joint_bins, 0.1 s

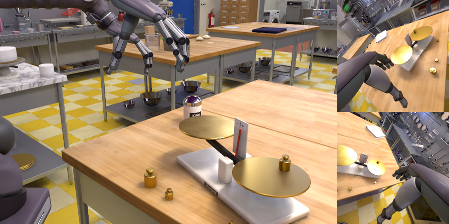R joints -28 15 33 90 -50 78 63, 486 48 431, 0 0 -100, 100 0 0, 114, tips 15 -24 137, 21 109 141, 4 109 141, -13 110 136, -28 111 118. L joints 13 -22 0 109 -10 52 -13, 403 432 333, 1 -2 -100, -100 -5 -1, 104, tips 15 17 139, 21 -102 141, 4 -102 140, -12 -103 136, -27 -102 121. Torso joints 536. Camera 522 -628 575, 1 94 -34, 100 -1 -1

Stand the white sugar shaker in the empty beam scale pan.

128 128 128 128 128 128 128 255 128 128 128 128 128 128 128 128 128 128 128 128 128 128 128 131 137 122 123 130 119 131 211 128 119 130 128 133 129 128 131 128 128 128 128 128 128 128 128
